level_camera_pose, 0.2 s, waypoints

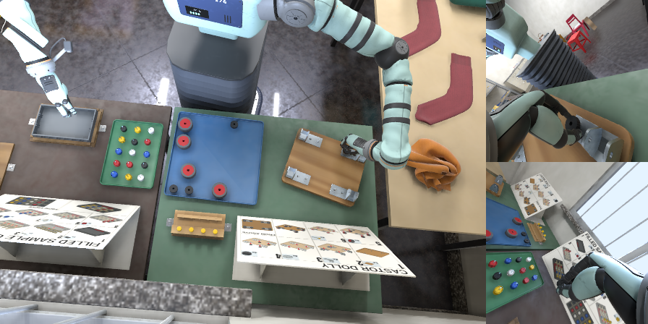R -419 847 428, 6 98 -16, 37 -17 -91, 0, tips 12 34 104, 18 42 105, 4 41 105. L 415 1026 402, 0 100 0, 71 0 -70, 13, tips 14 -22 104, 13 -58 105, 6 -36 59. Base. Camera 1065, 6 94 32, 100 -6 0
R395712357506598484537483409000t500500500i500500500m500500500 L604756351500600500571500430013t500500500i500500500m500500500 B500500500

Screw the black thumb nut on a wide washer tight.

R395712357507599484536483408000t500504499i500497499m500499500 L604757351500600500595500468014t499502500i500499500
